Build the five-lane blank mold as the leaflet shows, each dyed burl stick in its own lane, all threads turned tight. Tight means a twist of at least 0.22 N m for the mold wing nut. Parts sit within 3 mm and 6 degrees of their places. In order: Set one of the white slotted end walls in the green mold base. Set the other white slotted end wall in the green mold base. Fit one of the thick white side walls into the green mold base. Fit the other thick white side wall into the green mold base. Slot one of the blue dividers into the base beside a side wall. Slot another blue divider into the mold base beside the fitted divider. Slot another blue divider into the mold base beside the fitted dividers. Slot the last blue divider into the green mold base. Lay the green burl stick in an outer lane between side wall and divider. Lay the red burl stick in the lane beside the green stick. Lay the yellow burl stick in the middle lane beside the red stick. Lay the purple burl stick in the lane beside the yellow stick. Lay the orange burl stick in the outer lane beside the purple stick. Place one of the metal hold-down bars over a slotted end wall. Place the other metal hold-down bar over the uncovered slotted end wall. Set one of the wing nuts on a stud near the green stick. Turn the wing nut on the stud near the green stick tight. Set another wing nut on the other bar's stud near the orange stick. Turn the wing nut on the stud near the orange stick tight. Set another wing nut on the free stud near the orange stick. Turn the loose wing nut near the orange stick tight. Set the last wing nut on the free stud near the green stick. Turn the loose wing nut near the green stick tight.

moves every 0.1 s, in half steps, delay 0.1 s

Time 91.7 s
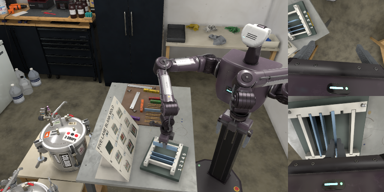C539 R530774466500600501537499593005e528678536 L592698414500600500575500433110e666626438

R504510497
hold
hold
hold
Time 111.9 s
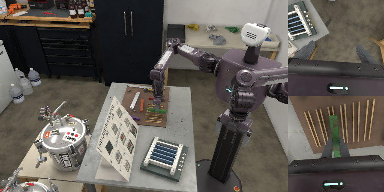C539 R524779550500600501523499597018e557686616 L592698414500600500575500433110e666626437

R493460354498506500500
R497464353500506500500
R499470351500506500500
R500480350498506500500e444472352 Le492502503
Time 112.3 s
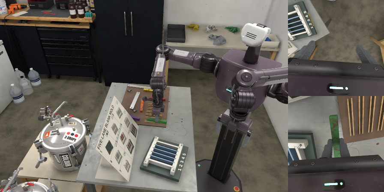C539 R521772517500600500528500596018e535686591 L592697415500600500575500433110e666626437

R504488350498506500500e463450342
R503492352500506502500e482444337
R505496354500506502500e500466344
R508502357498506502500e515496350
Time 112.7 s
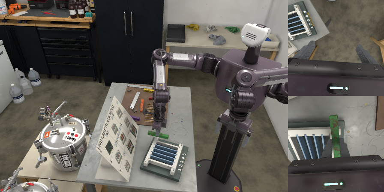C539 R521770484500600501533499594018e526677557 L592698414500600500575500433110e666626438

R513512365498506500500e528516357
R514518385498504500500e535518378
R513520407498504500500e538520399
R509514438e532520429
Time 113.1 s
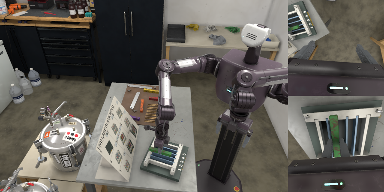C539 R522773456500600501537499593018e531677527 L592698414500600500575500433110e666626438

R507506465
R504502487
hold
hold
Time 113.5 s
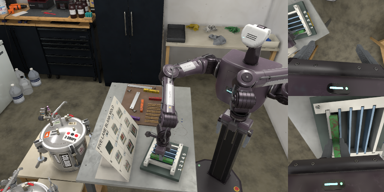C539 R523774448500600500538500593018e535680518 L592698414500600500575500433110e667626438

hold
R502498502500502502500
hold
R504498501500500500500
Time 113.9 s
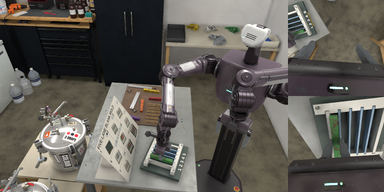C539 R523775448499600500538500592018e535680518 L592698414500600500575500433110e666626438

hold
R503500504
R503502504
R502502502
R502502502
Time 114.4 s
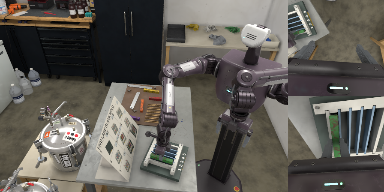C539 R523775448500600500538500592018e535680518 L592698414500600500575500433110e666626438

R502506502
R502508502
R504508501
R504510501
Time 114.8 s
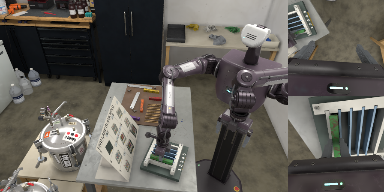C539 R523777448500600500538500592018e536681517 L592698414500600500575500433110e666626438

R503510504
R503508504
R502508502
R502508502
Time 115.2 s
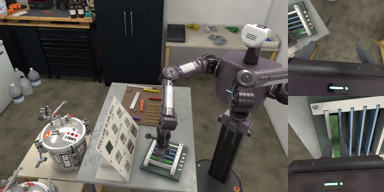C539 R523779448500600500538500592018e536682517 L592698414500600500575500433110e666626438

R502506502
R502504502
hold
hold
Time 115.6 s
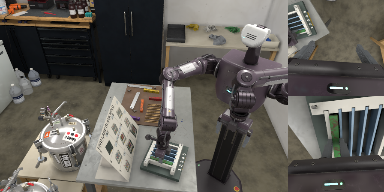C539 R523781448500600500538500592018e536683516 L592698414500600500575500433110e666626438

R503498504
hold
hold
hold
R503498504
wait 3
R503498504500500500511
hold
R502498502
R502498502
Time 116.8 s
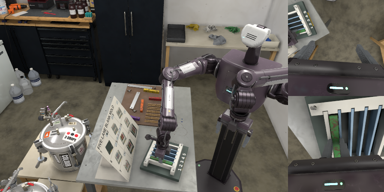C539 R523781448500600500538500592018e536683517 L592698414500600500575500433110e666626438

hold
hold
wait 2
R502496502
R502494502
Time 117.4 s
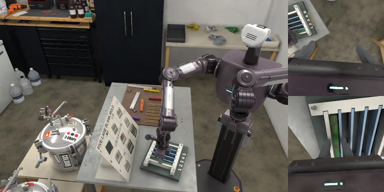C539 R523781448500600500538500592029e536683517 L592698414500600500575500433110e666626438

R502492502
R503490504
R503490506
R503492510500500500503
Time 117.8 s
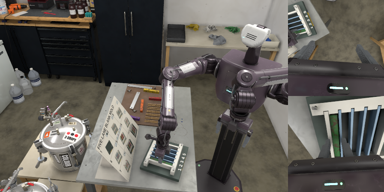C539 R523780448500600500538500592029e536683517 L592698414500600500575500433110e666626438

R501490522
R500486542500498500500
R498480573500496500500
R499476601500494500500
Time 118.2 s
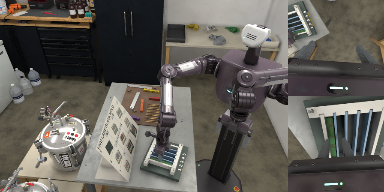C539 R523778453500600500538500593032e533681522 L592698414500600500575500433110e666626438

R498480626500494500500
R499490644500494500500e478488625
R500496650500494498500
R501498649502492498500
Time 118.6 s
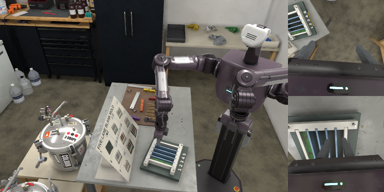C539 R522774480499600500533500594032e526677549 L592697414500600500575500433110e667626438

R503502649502492500500
R503506649500494500500
R505514649502494500500
R508522650502494500500
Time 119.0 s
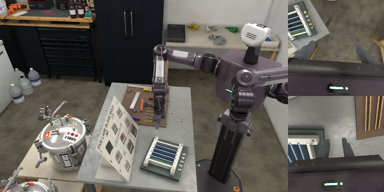C539 R522775513500600499528501596032e531681582 L592698415500600500575500433110e666626438

R508524650500494500500
R509524648500494500500e599528611
R510518650502494500500e602498592
R510510650502494500500e602474576
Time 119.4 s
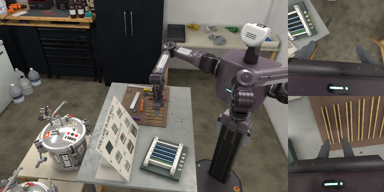C539 R523780546500600499523501597032e551689611 L592697415500600500575500433110e666626438

R509502646500492502500e599458558 Le492504501
R511498642500492502500e597462544
R510498628502494500500e581476531
R512498609502494500500
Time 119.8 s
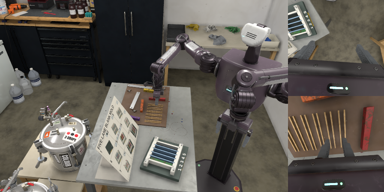C539 R525781579500600500518500598032e575682625 L592698415500600500575500433110e666626437

R508498580
R505498550500498500500
R506500525500498500500
hold
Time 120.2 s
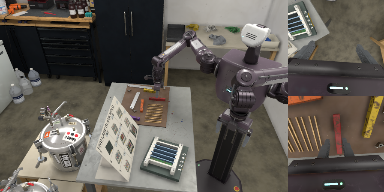C539 R527781598500600500515500599032e585678628 L592697415500600500575500433110e666627438

R504498501
hold
hold
hold
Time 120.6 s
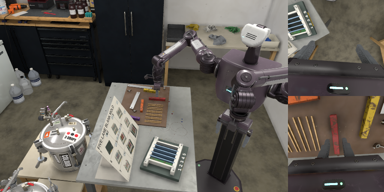C539 R527781599500600500514500599032e586678628 L592698414500600500575500433110e666627438

hold
hold
R504498497
hold
hold
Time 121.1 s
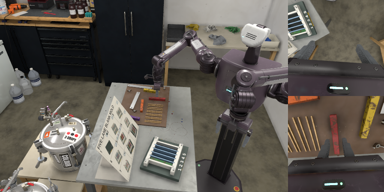C539 R527781599500600500515500599032e586678628 L592698415500600500575500433110e666626438

hold
R502502500
R504508499
R504520499
R504528499
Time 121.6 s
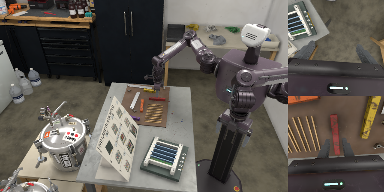C539 R527782599500600500514500599032e586678628 L592698415500600500575500433110e666626438

R502526500
R502522500e490510499
R504512499e496512501
Re498504500
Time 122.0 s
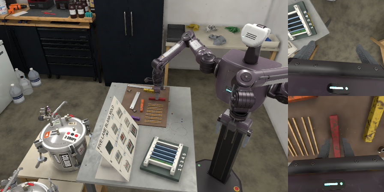C539 R527789598500600500514500599032e583680628 L592698415500600500575500433110e666626438

R504498501
hold
R502500502500500500468
hold
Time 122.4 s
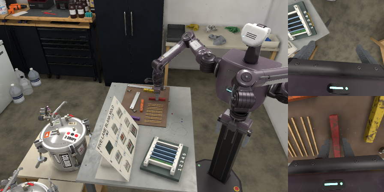C539 R527789598500600500514500599032e583680628 L592698415500600500575500433110e666626438

R502498500
hold
hold
hold
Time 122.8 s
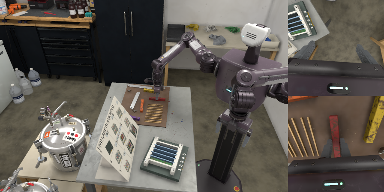C539 R527789598500600500514500599019e583680628 L592698415500600500575500433110e666626438

hold
hold
R504490499
R504482499
R502472502
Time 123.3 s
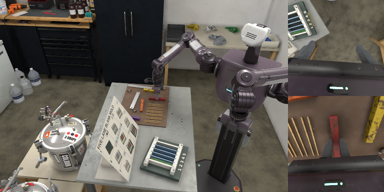C539 R527789598500600500514500599018e583680628 L592698415500600500575500433110e666626438

R504466501
R504470499
R504482497
R502492486
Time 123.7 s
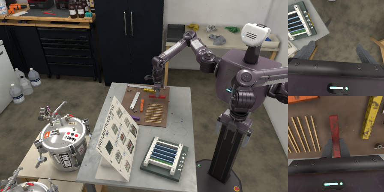C539 R527782598500600500514500599018e586678628 L592698415500600500575500433110e666626438

R500496470500502500500
R498498444500504502500e471518494
R496498416500504502500
R496498387500506500500
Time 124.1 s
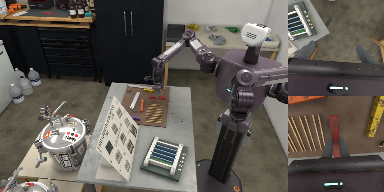C539 R527782591500600500516500599018e583680627 L592698415500600500575500433110e666626438

R497498365500506498500
R497492353500506500500
R496484349500508500500
R499472351498508500500
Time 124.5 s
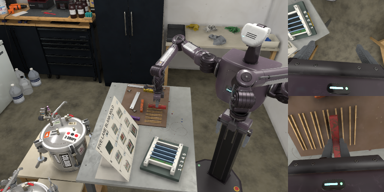C539 R525781563500600500520500598018e562683619 L592698414500600500575500433110e666626438

R500462350498508500500
R502460350500508500500
R504462350500508500500e410502370
R504470348498506500500e427488359 Le493500497
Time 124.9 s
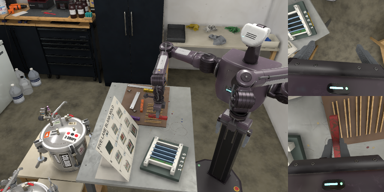C539 R524774529500600500526500597018e539687598 L592698415500600500575500433110e666626438

R506480348498506500500e444468349 Le492504499
R508490347500508500500e462448338
R509494351500508502500e484440335
R507498355498506502500e504458344
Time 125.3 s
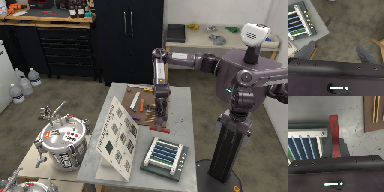C539 R524770495501600500532499595018e526680565 L592698414500600500575500433110e666626437

R508502361498506500500
R511512381498506500500
R513518405498504500500
R509518436
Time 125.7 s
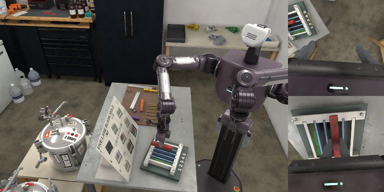C539 R525771465500600501537500593018e529676534 L592698414500600500575500433110e666626437

R505514465500502500500
R504508485
hold
hold
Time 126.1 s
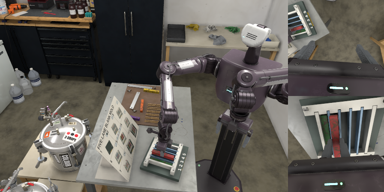C539 R526775454500600501538499592018e532678524 L592698414500600500575500433110e667626437

hold
hold
hold
hold
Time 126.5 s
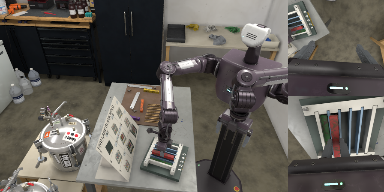C539 R526775455500600500538500592018e532679524 L592698414500600500575500433110e666626437

hold
R503498504
hold
R503498504
hold
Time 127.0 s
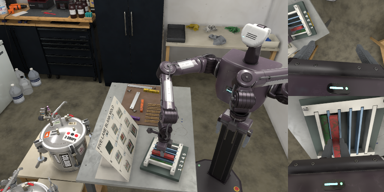C539 R526775455500600500538500592018e532679524 L592698414500600500575500433110e666626437

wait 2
R502500502
R502502502
R502502502
R502502502
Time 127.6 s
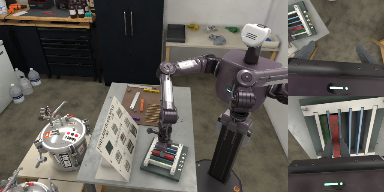C539 R526775455500600500538500592018e532679524 L592698414500600500575500433110e666626437

R502506502
R502508502
R502508502
R504508501
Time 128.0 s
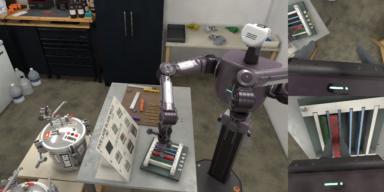C539 R525777455500600500538500592018e532680524 L592698414500600500575500433110e666626437

R504508501
R502508502
R503510504
R503510504
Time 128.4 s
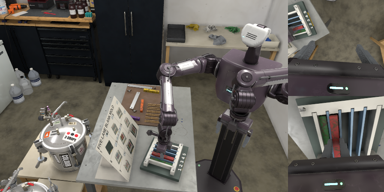C539 R525779455500600500538500592018e532681523 L592698414500600500575500433110e666626437

R502506502
R502502502
hold
hold
